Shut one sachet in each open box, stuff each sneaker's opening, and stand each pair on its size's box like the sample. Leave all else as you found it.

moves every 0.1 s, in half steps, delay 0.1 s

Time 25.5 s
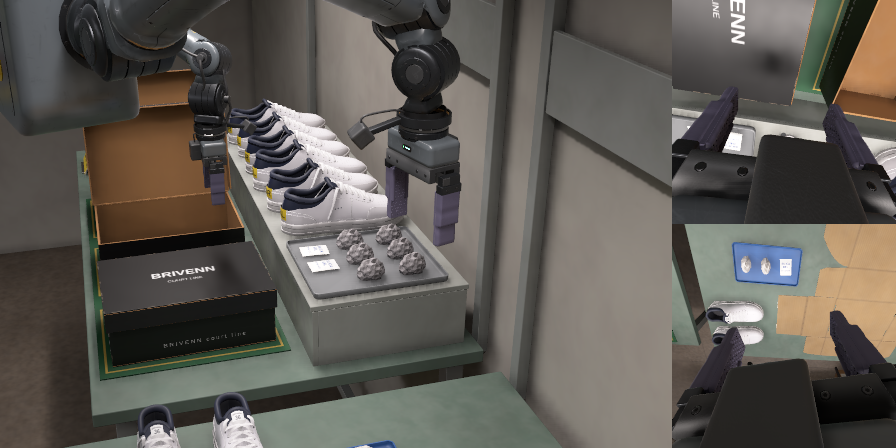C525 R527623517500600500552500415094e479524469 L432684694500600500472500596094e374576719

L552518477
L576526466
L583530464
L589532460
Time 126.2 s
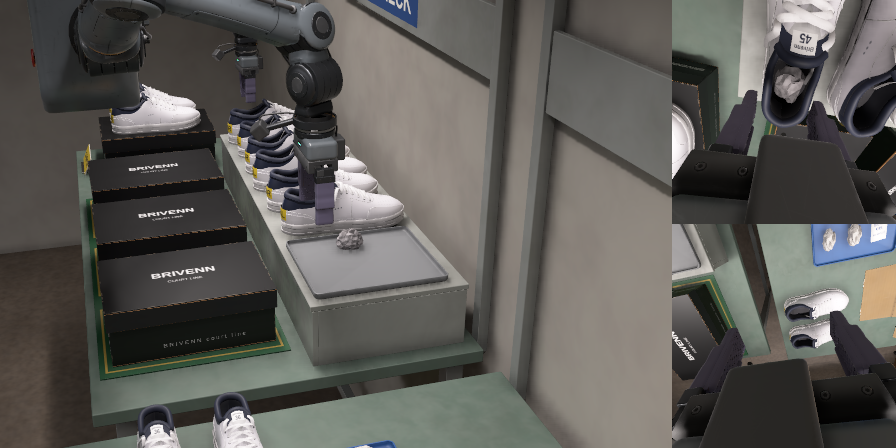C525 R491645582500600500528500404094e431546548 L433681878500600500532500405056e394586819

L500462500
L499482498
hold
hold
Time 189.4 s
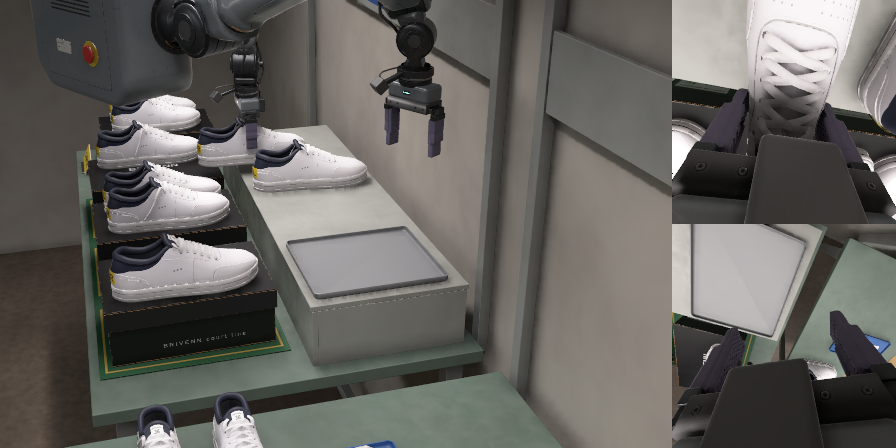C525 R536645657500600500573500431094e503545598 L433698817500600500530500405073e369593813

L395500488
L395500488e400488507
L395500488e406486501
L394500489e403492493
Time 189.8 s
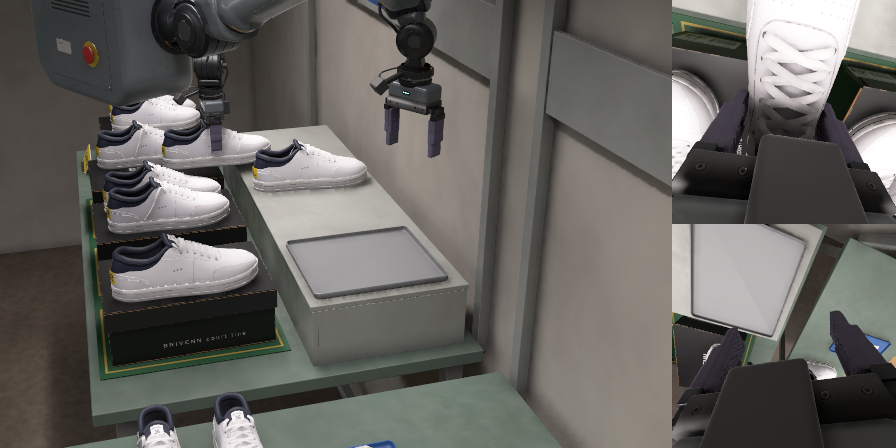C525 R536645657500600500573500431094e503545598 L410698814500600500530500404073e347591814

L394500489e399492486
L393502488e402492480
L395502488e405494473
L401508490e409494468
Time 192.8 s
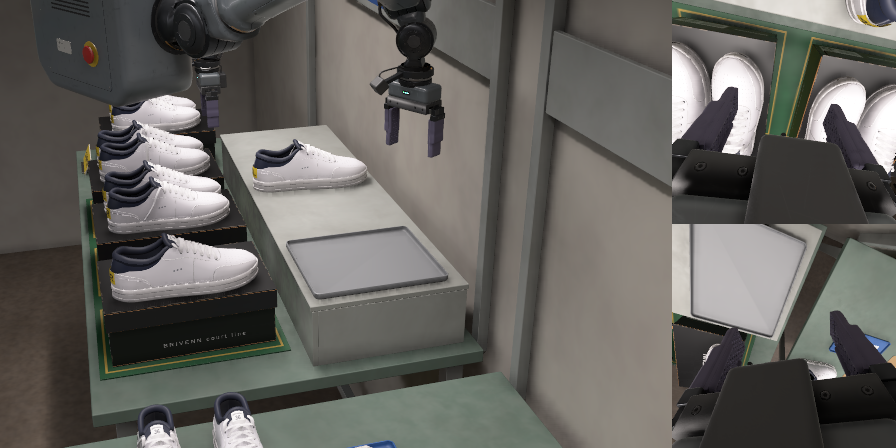C525 R536645657500600500573500431094e503545598 L422677800500600500528500404094e359579815

L600500479499502498500e597496485
L599502477
L603498479
L600500479500502500500e598490464
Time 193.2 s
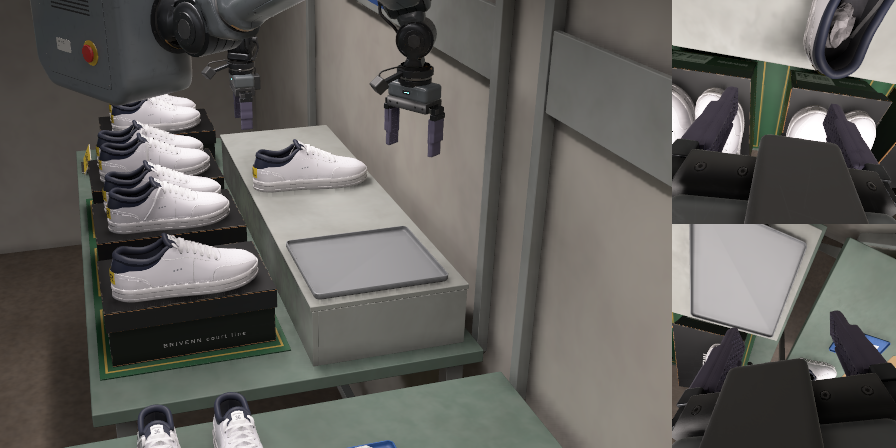C525 R536645657500600500573500431094e503545598 L444676795500600500527500404094e381580810

L599500480e599486454
L595502482502502499500e589496453
L588508482
L567514486
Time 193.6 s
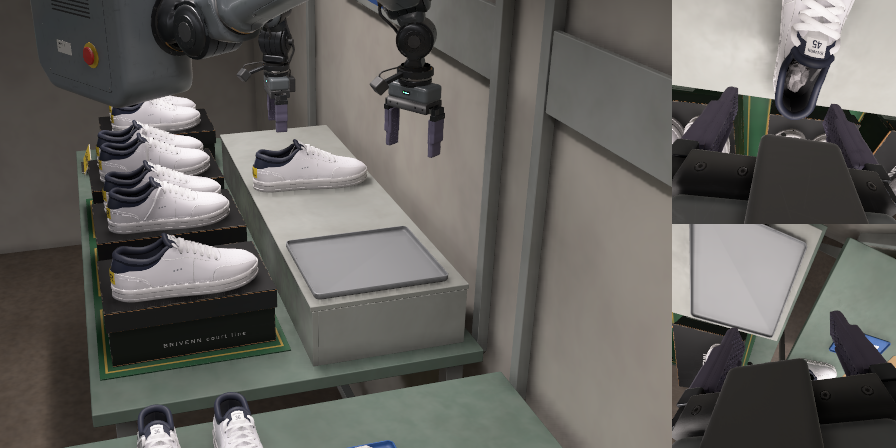C525 R536644657500600500573500431094e503545598 L466677791500600500525500403094e401579800

L541520490
L518512498
L504504500
hold
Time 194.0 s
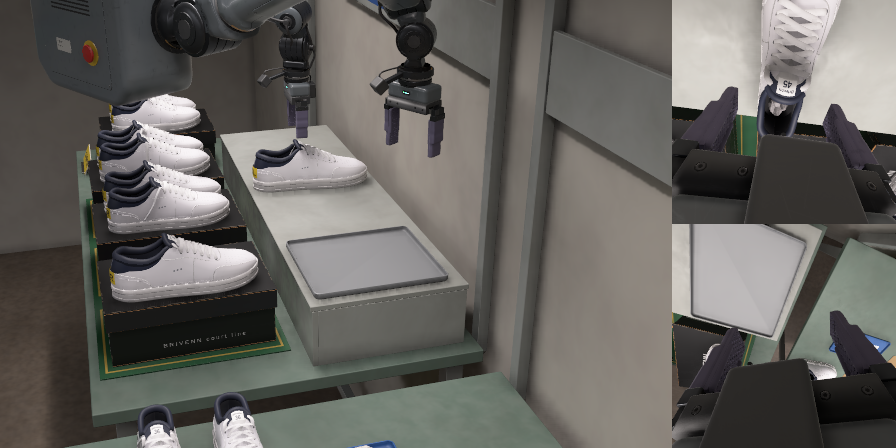C525 R536645657500600500573500431094e503545598 L474680789500600500525500403094e407581796

hold
L511518502500502500500
L521540503500504500500
L524560501
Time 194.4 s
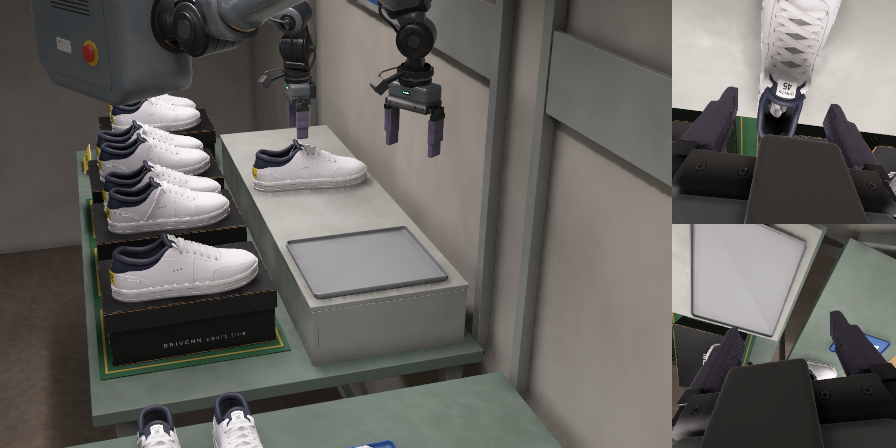C525 R536645657500600500573500431094e503545598 L475683790500600500524500403094e409584794

L520572502500502500500
L513574501
L506568501
L503550501
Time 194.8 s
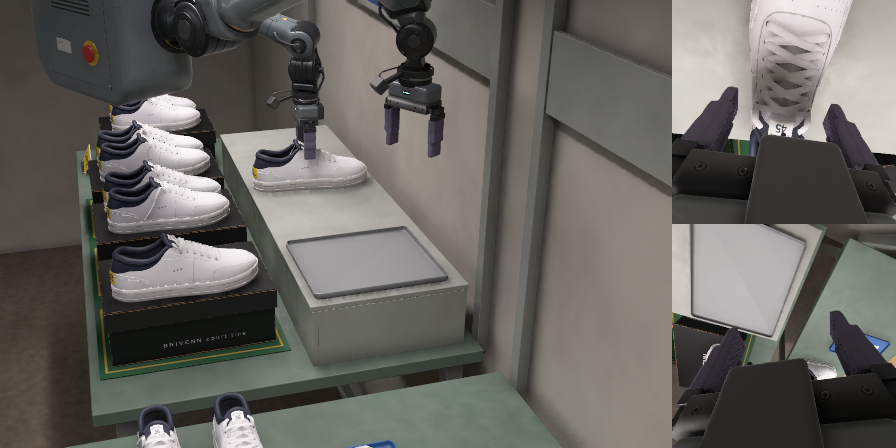C525 R536645657500600500573500431094e503545598 L479698790500600500523500403094e414595787

L500532500502500499469
L501518502
L500510500
hold
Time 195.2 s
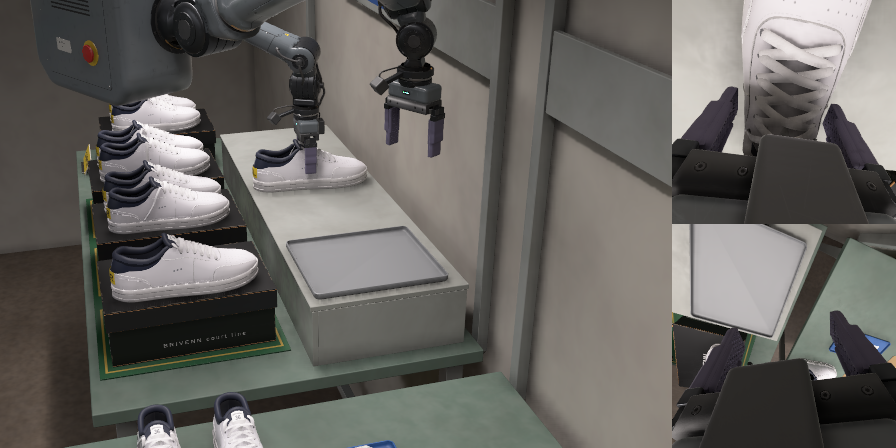C525 R536645657500600500573500431094e503545598 L479705790500600500523500403094e415598785

hold
hold
hold
hold
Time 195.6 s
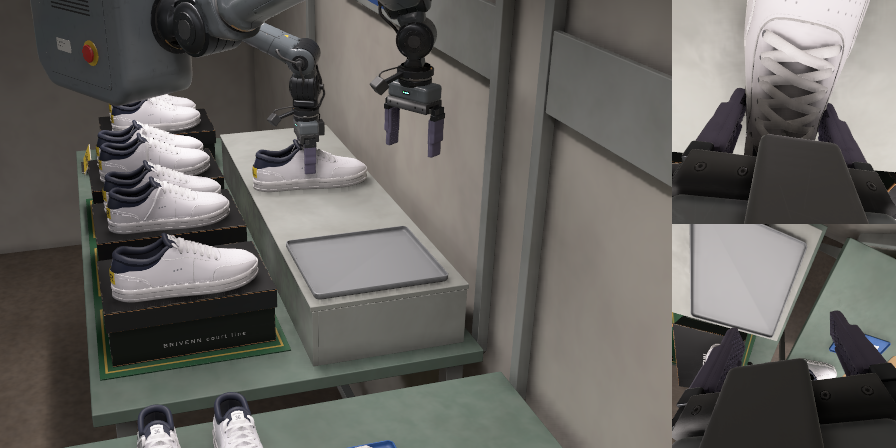C525 R536645657500600500573500431094e503545598 L479705790500600500523500403076e415598785

hold
hold
L500470500e500474512
L500438500e491452523
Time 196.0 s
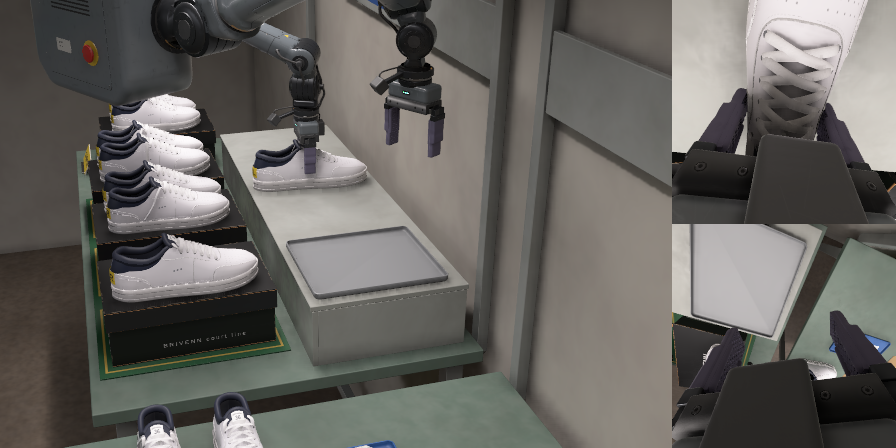C525 R536645657500600500573500431094e503545598 L479703789500600500523500403075e415597786

L502410503e487440527
L502394503e483434525
L501392502e485432521
L501400502
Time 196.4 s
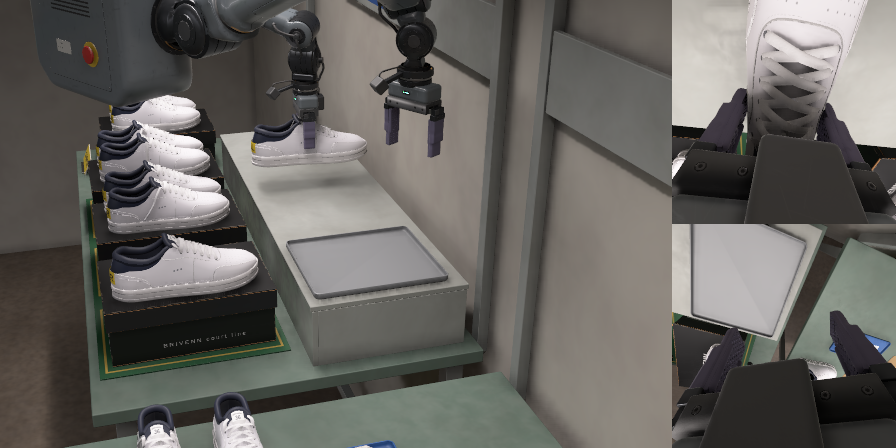C525 R536644657500600500573500431094e503545598 L479682790500600500523500403074e411583792

L500422500
L502446499
L502472499
L501488502
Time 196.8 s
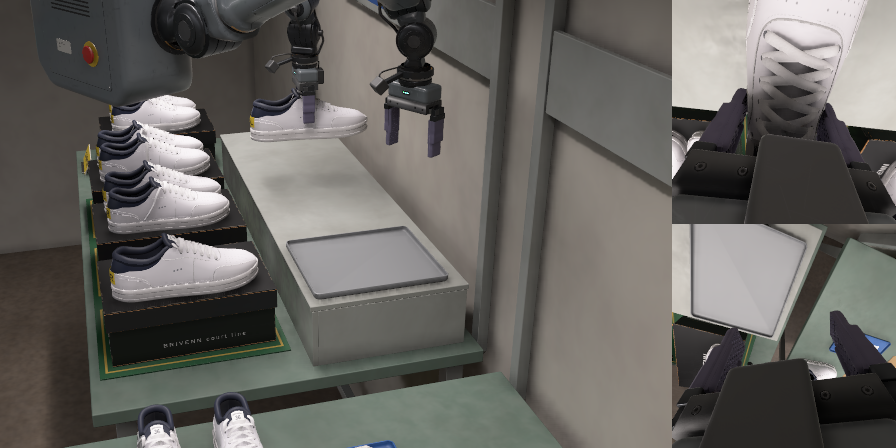C525 R536645657500600500573500431094e503545598 L479670790500600500523500403074e410576793

hold
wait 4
L503498501
hold
hold
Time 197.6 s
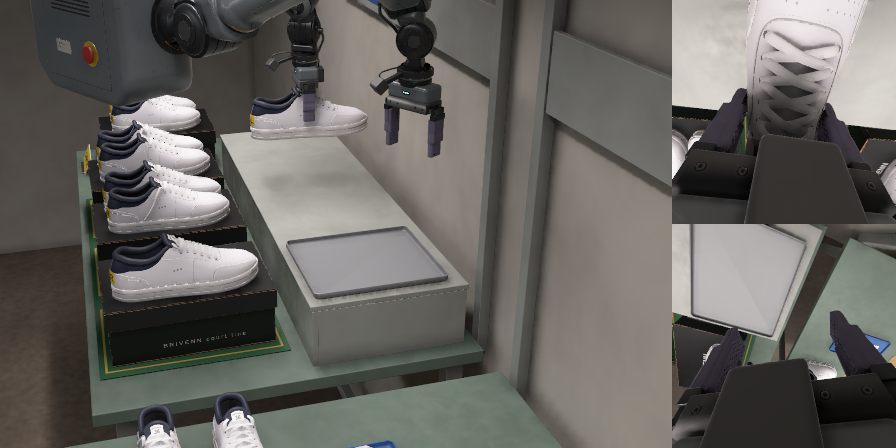C525 R536645657500600500573500431094e503545598 L479670790500600500523500403074e410576793

hold
B498499500
B492498500
B483497500
B475495499
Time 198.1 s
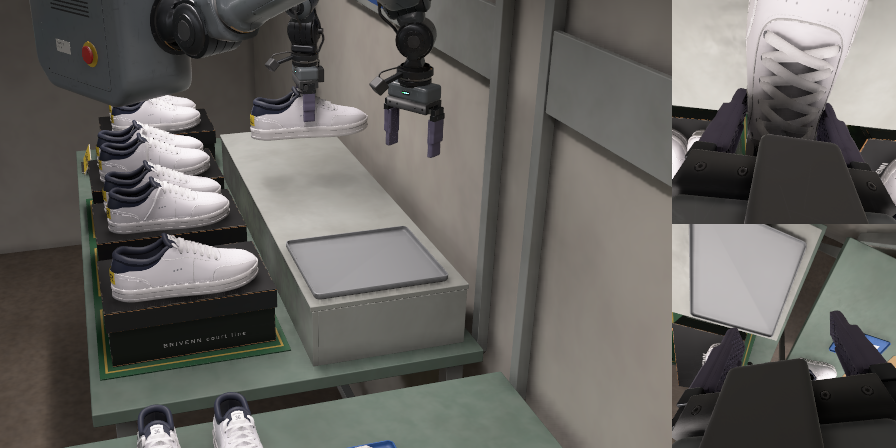C525 R535644655500600500573500431094e501545595 L478670788500600500523500403074e408576790

B467493499
B459491499
B452490500
B447489499
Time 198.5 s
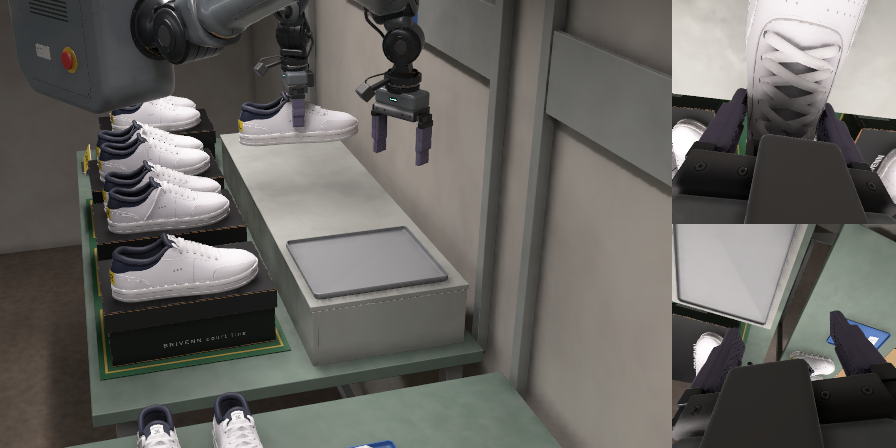C525 R527645641500600500573500431094e491545579 L470670774500600500523500403074e399576774

B443489499
B438488499
B435487499
B433486499
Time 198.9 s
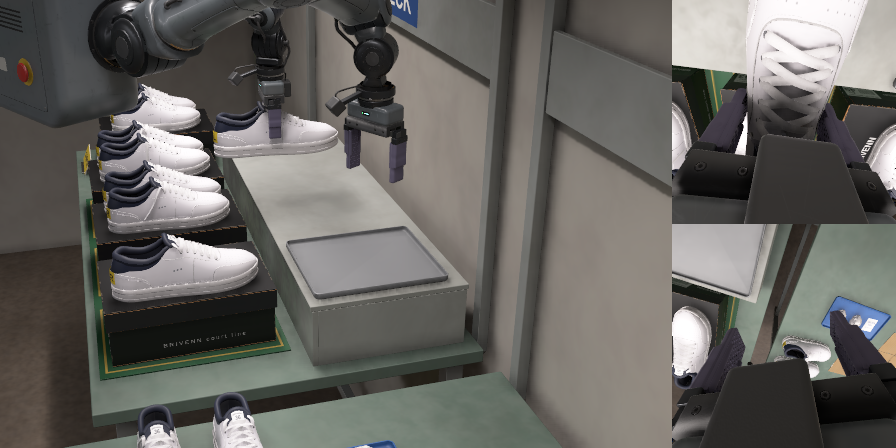C525 R512645618500600500572500431094e476545556 L456670751500600500522500403074e385576751

B433486499
B433487499
B435487499
B437487499
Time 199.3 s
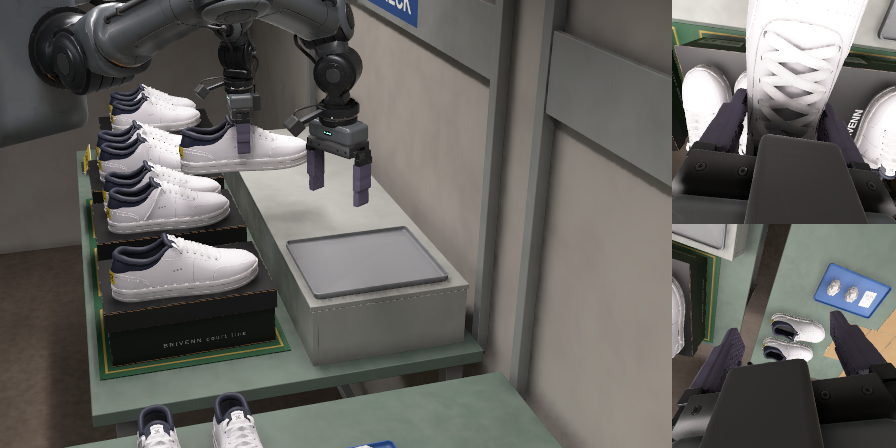C525 R496645591500600500572500431094e460545530 L440670725500600500522500402074e369576725

B441488499
B445489499
B451490499
B458492499
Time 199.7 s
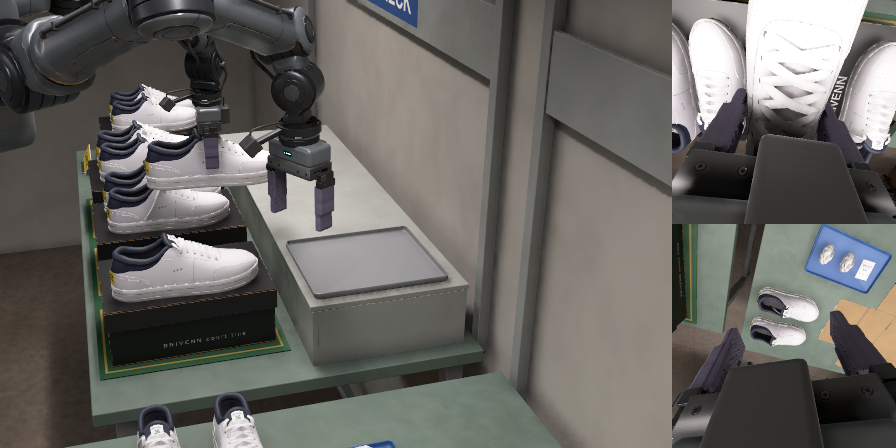C525 R482645569500600500572500431094e446545508 L426670703500600500522500402074e356576704

B465493499
B472494500
L501496502 B480496500
B489498500
